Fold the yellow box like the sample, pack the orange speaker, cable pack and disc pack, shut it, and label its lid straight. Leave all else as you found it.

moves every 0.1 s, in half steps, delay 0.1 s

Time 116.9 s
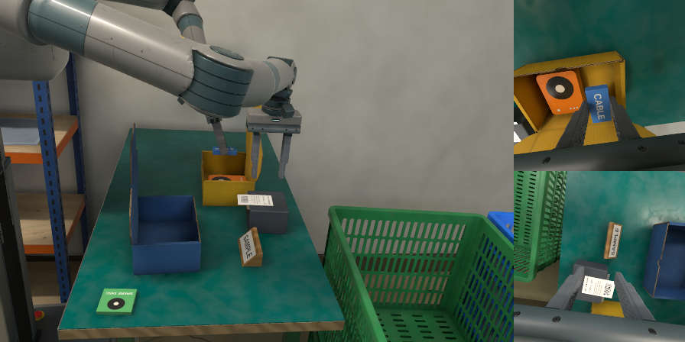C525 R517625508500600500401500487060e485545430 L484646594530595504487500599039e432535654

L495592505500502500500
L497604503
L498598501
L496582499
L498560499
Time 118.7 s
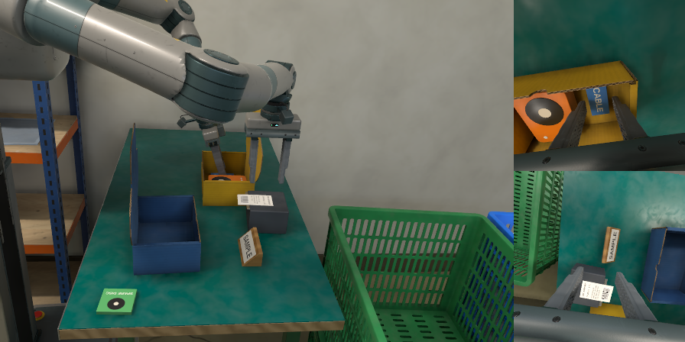C525 R516626501500600503401501487063e482546421 L484664595530595504488500599051e432547651

R469526361521502503506 L498362507500494500500
R462528365521504503500 L497392521497482503500
R454528367521504503506 L498428538495468505500
R439528373521504503500 L499458550493458506500
R429528380521502503506 L498472556491452506500
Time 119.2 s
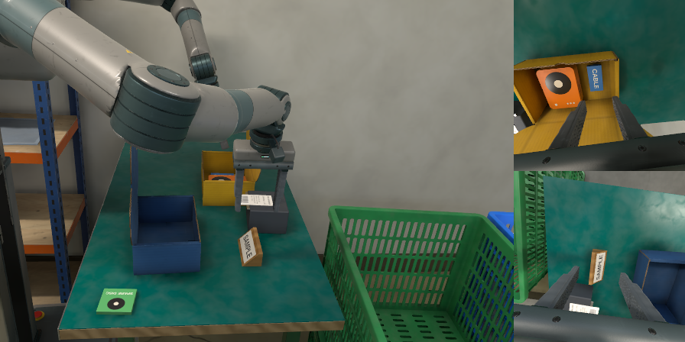C525 R509632475499598518401501489079e465547392 L484640597529595505480501598051e429530657

R413528391521502503500 L499478558491450506500
R402526398519502503506 L497478559491450506503
R388526408519502503500 L497480559491450506500
R382526415519502503506 L497480559491450506500
R376526423519502503500 L499480558491450506500
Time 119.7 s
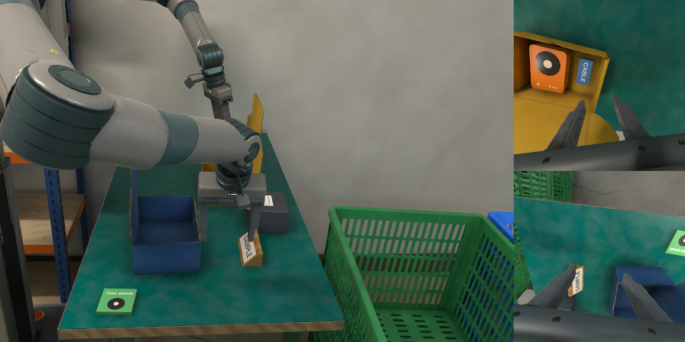C525 R492638452498595532400501491091e442544370 L484635608523597508449505586054e423528662

R376526430519504503506 L497480559491452506500
R372532439518502504500 L499480558491452506500
R368538448515502502505 L499480558491452506500e481484513
R364546464 L499480558491450506500e484486510
R363552474 L498480556491450506503
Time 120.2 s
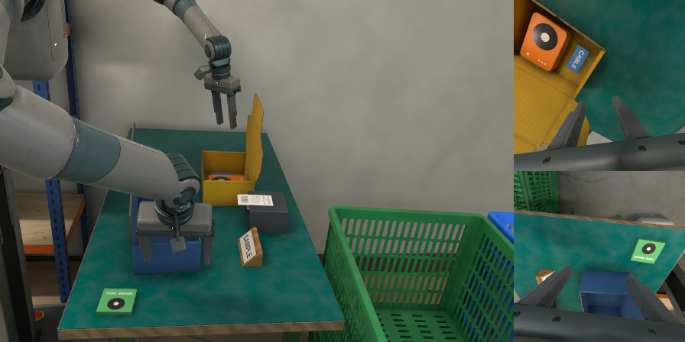C525 R468644439497590544400500492108e422536358 L484632620515598508423507563054e418526666

R369560489 L497480557492450508500
R380568501501500502500 L497480557491452506500
R406568511 L498478556491452506500
R434562516 L498478556491450506500
R462542514 L498478556491450506500
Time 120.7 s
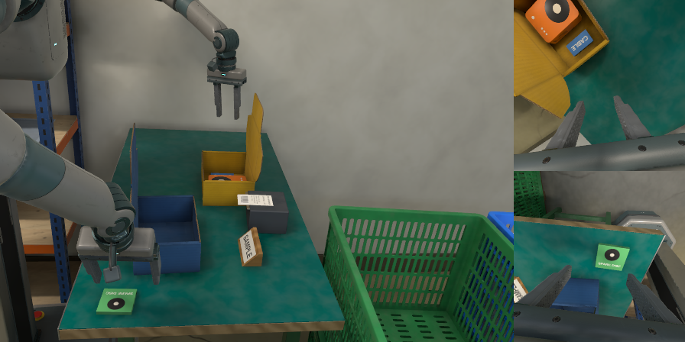C525 R443657436497589545400500493108e415535356 L484628631508599506406506533057e414524668

L500480556491450506500
L503482557491452506500
L510484560493454506503
L534490565495464505500
L556498572497474503500e540508479
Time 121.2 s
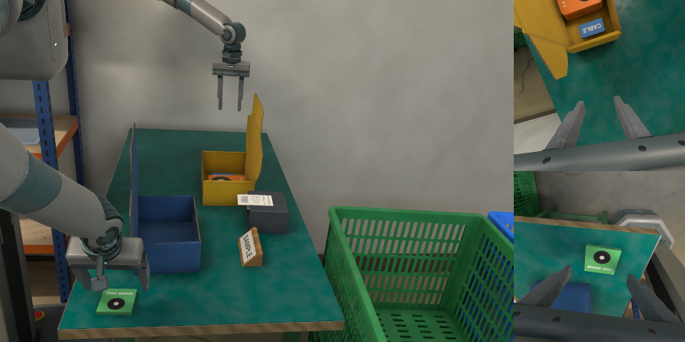C525 R438662438497589545400500493108e416539357 L485624642502600502400502499060e411524670

Re507498502 L565506565e553510473
L562508554
L540504533
L519504518
hold
